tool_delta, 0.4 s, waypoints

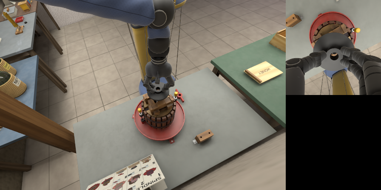R 17 540 404, -2 100 0, -98 -2 18, 33, tips 0 -28 176, 15 27 178, -15 28 178. Base. Camera 1631, -9 82 56, 99 11 0

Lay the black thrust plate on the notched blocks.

R500500508500500500485t500519493i500485496m500484495 B500500500
